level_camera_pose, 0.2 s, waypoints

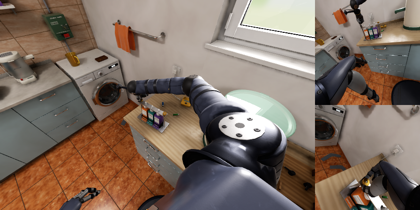R -119 603 613, 0 100 0, 22 0 98, 11, tips 14 27 125, 15 62 126, 7 45 69, -10 42 62, -22 41 56. L -262 632 20, 33 94 7, -7 10 -99, 96, tips 15 12 123, 21 -106 124, 4 -106 125, -13 -107 122, -28 -104 102. Base. Head -44 47. Camera 777, 0 73 68, 100 0 0
R470651403500600500522500598011t500500500i500500500m500500500r500500500l500500500 L434658255533594507493510401096t500500500i500500500m500500500r500500500l500500500 B500500500 E500500

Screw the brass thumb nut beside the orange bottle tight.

R470651403500600500522500598017t500496500i500504499l501500499
